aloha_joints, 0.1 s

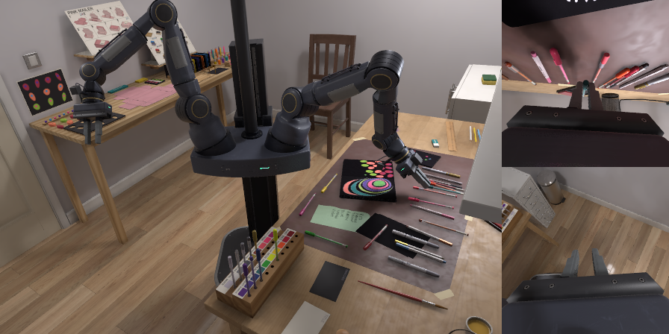R joints 46 -13 -11 113 27 47 -79, 313 -479 348, 61 2 -80, 3 -100 0, 24. L joints 44 48 -45 119 -25 -52 -147, 192 638 51, 32 64 -70, -89 45 0, 10. Torso joints 538. Base. Camera 1304 171 820, -85 -12 -51, -8 99 -10
[0.761, 0.846, -0.779, 2.085, -0.438, -0.899, -2.568, 0.09, 0.800, -0.223, -0.200, 1.977, 0.475, 0.829, -1.385, 0.22, 0.538, 0.000, 0.000, 0.000]

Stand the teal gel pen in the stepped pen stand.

[0.712, 0.778, -0.791, 2.102, -0.475, -0.790, -2.546, 0.00, 0.800, -0.221, -0.202, 1.976, 0.477, 0.829, -1.387, 0.22, 0.539, 0.000, 0.000, 0.000]
